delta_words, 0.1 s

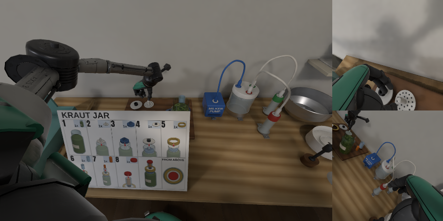R 435 193 148, 0 100 1, -26 0 97, 96, tips 15 -12 123, 21 106 124, 4 106 125, -13 107 122, -28 104 102. L -127 500 590, -1 100 1, 77 1 -64, 25, tips 15 -27 124, 24 -67 125, 6 -67 125, -10 -40 67, -21 -39 60. Base. Head 30 42. Camera 575, -3 72 69, 100 4 0

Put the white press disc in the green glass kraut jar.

R right 0 L right 2 down 3 away 1 open 1t500500500i500501500m500500500r500500499l500500500 B500500500
